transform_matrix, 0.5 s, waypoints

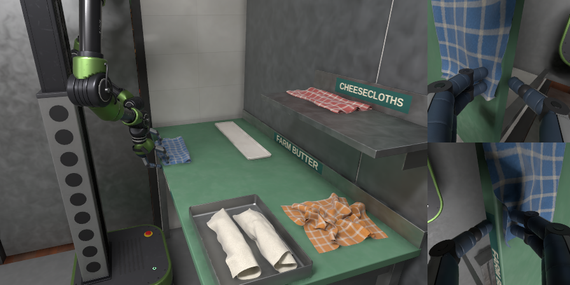R 240 -77 800, 62 1 -78, 78 0 62, 23, tips 0 -17 144, 12 23 147, -12 23 146. L 242 153 800, 62 0 -79, -79 0 -62, 28, tips 0 22 146, 12 -23 147, -12 -23 147. Base. Camera 103 -1269 1393, 28 88 -39, 95 -31 -1
right matrix: -0.006 0.784 0.621 0.240 1.000 0.003 0.005 -0.077 0.002 0.621 -0.784 0.800; gripper: 0.023; thumb: 0.000 -0.017 0.144; index: 0.012 0.023 0.147; middle: -0.012 0.023 0.146
left matrix: 0.003 -0.787 0.617 0.242 -1.000 -0.002 0.002 0.153 0.000 -0.617 -0.787 0.800; gripper: 0.028; thumb: 0.000 0.022 0.146; index: 0.012 -0.023 0.147; middle: -0.012 -0.023 0.147
base: 0.000 0.000 0.000

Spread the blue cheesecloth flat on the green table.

right matrix: 0.003 0.792 0.610 0.236 1.000 0.001 -0.006 -0.078 -0.005 0.610 -0.792 0.800; gripper: 0.018; thumb: 0.000 -0.017 0.145; index: 0.012 0.018 0.147; middle: -0.012 0.019 0.146
left matrix: 0.003 -0.790 0.613 0.239 -1.000 -0.002 0.003 0.154 -0.001 -0.613 -0.790 0.800; gripper: 0.016; thumb: 0.000 0.017 0.146; index: 0.012 -0.017 0.146; middle: -0.012 -0.018 0.147
base: 0.000 0.001 0.000
